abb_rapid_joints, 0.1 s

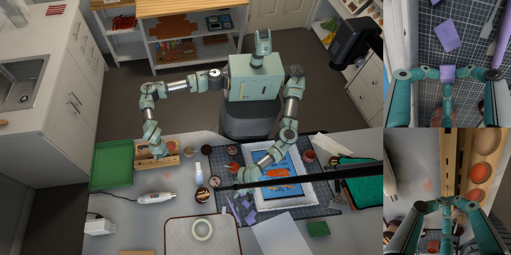R joints 94 83 -89 98 -128 116 0, 397 -534 129, 0 0 -100, -91 41 0, 0, tips 0 -8 146, 8 4 147, -7 3 147. L joints 80 -11 -88 44 -132 103 -20, 573 -96 8, 0 0 -100, 73 -68 0, 28, tips 0 25 133, 19 -12 133, -16 -10 132. Torso joints 263. Base. Camera 950 -287 1280, -53 -5 -84, 0 100 -7
T_ROB_R: MoveAbsJ [94.1,82.5,-88.9,97.7,-128.0,116.4,0.3], vmax, fine, tool0;
T_ROB_R: g_MoveTo 0.1;
T_ROB_R: Set_thumb [0.0,-7.6,146.3];
T_ROB_R: Set_index [7.7,3.7,146.5];
T_ROB_R: Set_middle [-7.3,3.4,146.5];
T_ROB_L: MoveAbsJ [79.6,-11.3,-88.3,43.5,-131.9,102.7,-19.9], vmax, fine, tool0;
T_ROB_L: g_MoveTo 28.0;
T_ROB_L: Set_thumb [0.0,24.7,132.8];
T_ROB_L: Set_index [19.0,-11.7,132.7];
T_ROB_L: Set_middle [-16.5,-9.6,132.2];
Set_torso [263.2];
Set_base [0.0,0.0,0.0];

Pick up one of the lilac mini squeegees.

T_ROB_R: MoveAbsJ [91.0,82.8,-89.3,98.2,-126.2,111.5,3.1], vmax, fine, tool0;
T_ROB_R: g_MoveTo 0.0;
T_ROB_R: Set_thumb [0.0,-8.6,146.3];
T_ROB_R: Set_index [8.7,3.7,146.5];
T_ROB_R: Set_middle [-8.3,3.4,146.5];
T_ROB_L: MoveAbsJ [81.3,-6.6,-87.3,54.1,-133.1,106.5,-16.1], vmax, fine, tool0;
T_ROB_L: g_MoveTo 13.4;
T_ROB_L: Set_thumb [0.0,21.7,130.8];
T_ROB_L: Set_index [15.0,-8.7,129.7];
T_ROB_L: Set_middle [-13.5,-8.6,130.2];
Set_base [0.0,-0.1,0.0];
